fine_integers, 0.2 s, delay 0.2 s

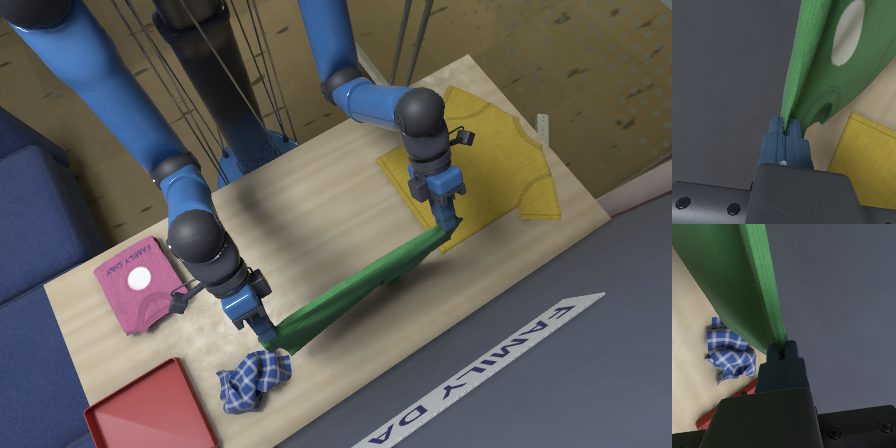R 637 -189 320, 67 -1 -74, 74 0 67, 4. L 638 195 320, 67 0 -74, -74 0 -67, 4. Base. Camera 708 -89 993, -25 15 -96, 52 85 0
63741,-18868,32022,17881,17903,6845,356,63758,19490,31975,-17955,17977,-6900,392,0,0,0

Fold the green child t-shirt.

60668,-18943,29199,17876,17894,6845,11,60663,19418,29151,-17944,17970,-6903,0,9,7,0
